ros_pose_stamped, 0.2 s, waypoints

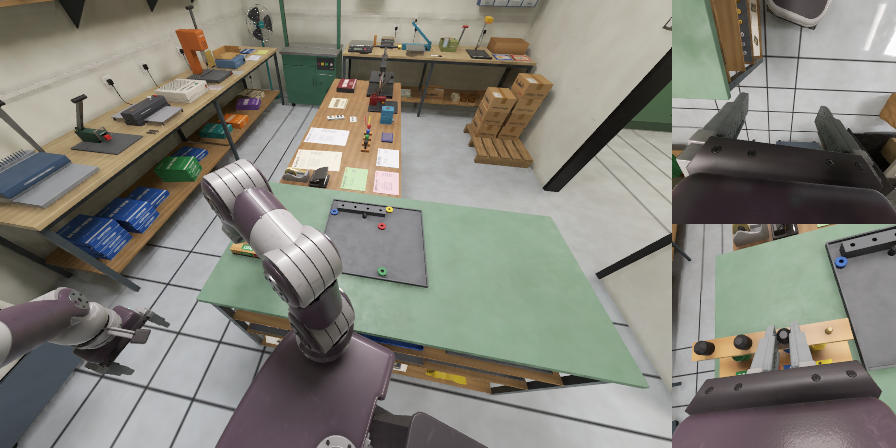R 415 -457 170, 17 -70 -69, -97 -24 0, 19. L 434 15 212, 0 0 -100, -11 99 0, 94. Base. Head -65 50. Camera -27 -68 802, 27 -58 -77, -90 -43 0
right_pose: {position: {x: 0.4154, y: -0.4571, z: 0.1701}, orientation: {x: 0.724, y: -0.568, z: 0.308, w: 0.242}}
right_gripper: {position: 0.0193}
left_pose: {position: {x: 0.4335, y: 0.0145, z: 0.2124}, orientation: {x: 0.057, y: -0.998, z: 0.002, w: 0.000}}
left_gripper: {position: 0.0940}
base: {forward: 0.0000, left: 0.0000, turn_left: 0.000}
head: {pan: -1.131, tilt: 0.873}

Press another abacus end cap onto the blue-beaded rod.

right_pose: {position: {x: 0.4141, y: -0.4590, z: 0.1742}, orientation: {x: 0.727, y: -0.570, z: 0.301, w: 0.237}}
right_gripper: {position: 0.0004}
left_pose: {position: {x: 0.4349, y: 0.0127, z: 0.2122}, orientation: {x: 0.053, y: -0.999, z: -0.003, w: 0.002}}
base: {forward: 0.0000, left: -0.0001, turn_left: 0.001}
head: {pan: -1.120, tilt: 0.874}
